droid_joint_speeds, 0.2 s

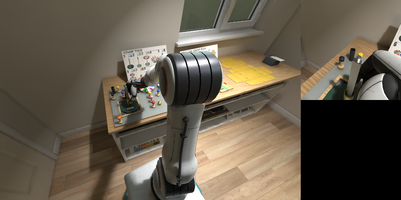R joints 18 9 119 48 46 -71, 597 6 101, -6 42 -90, 99 11 -1, 21, tips 21 37 177, 22 97 178, 9 62 104, -14 57 92, -31 57 82. Torso joints 400. Camera 13 120 688, 62 -31 -72, -44 -90 0

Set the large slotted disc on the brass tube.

[0.01, 0.00, -0.01, -0.01, 0.01, 0.00, 0.84, 0.000, 0.000, 0.000, 0.000, 0.000, 0.000, 0.000, -0.003, 0.005, 0.002, -0.002, 0.005, 0.004, -0.005, 0.004, 0.000]
